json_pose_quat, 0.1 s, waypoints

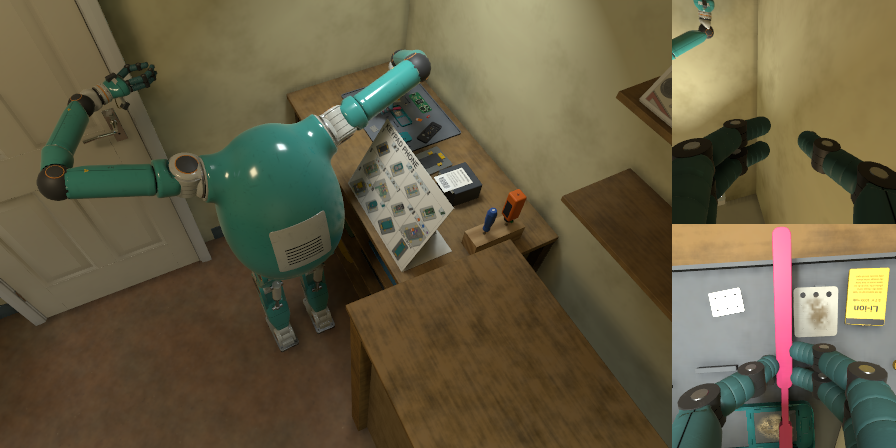R 321 -587 859, 4 28 -96, 100 -6 2, 7, tips 0 -12 145, 12 12 146, -12 11 145. L 439 212 1281, 35 -94 -1, 94 35 -1, 22, tips 0 20 146, 12 -19 147, -12 -19 147. Base. Camera -1017 249 2275, 53 -24 -82, -45 -89 -3
{"right": {"position": [0.321, -0.587, 0.859], "rotation": [0.090, -0.719, -0.680, -0.110], "gripper": 0.007, "thumb": [0.000, -0.012, 0.145], "index": [0.012, 0.012, 0.146], "middle": [-0.012, 0.011, 0.145]}, "left": {"position": [0.439, 0.212, 1.281], "rotation": [0.574, 0.402, 0.587, -0.405], "gripper": 0.022, "thumb": [0.000, 0.020, 0.146], "index": [0.012, -0.019, 0.147], "middle": [-0.012, -0.019, 0.147]}, "base": [0.000, 0.000, 0.000]}

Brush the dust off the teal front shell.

{"right": {"position": [0.317, -0.586, 0.859], "rotation": [0.089, -0.716, -0.684, -0.110], "gripper": 0.000, "thumb": [0.000, 0.011, 0.133], "index": [0.012, -0.009, 0.136], "middle": [-0.012, -0.009, 0.136]}, "left": {"position": [0.438, 0.212, 1.281], "rotation": [0.569, 0.405, 0.590, -0.405]}}
